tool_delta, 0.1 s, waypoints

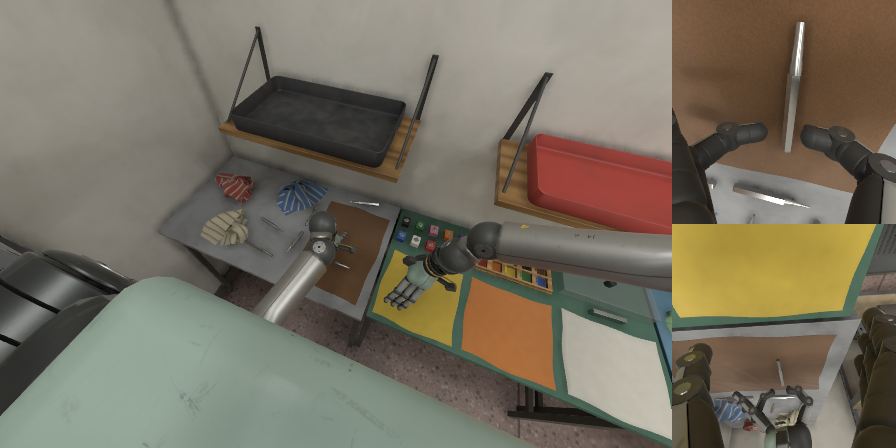R 195 698 287, -32 94 13, -39 0 -92, 126, tips 0 -75 145, 23 74 147, 0 74 147, -23 74 147. L -25 767 408, 5 99 13, -39 14 -91, 26, tips 0 23 129, 23 -98 133, 0 -21 131, -23 -102 129. Base. Head 23 54. Camera 806, 0 81 58, 100 0 0

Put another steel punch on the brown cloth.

R500500500500500500500 L453488486501500499501t500500500i500496496m500501500r500500500 B500500500 E499500
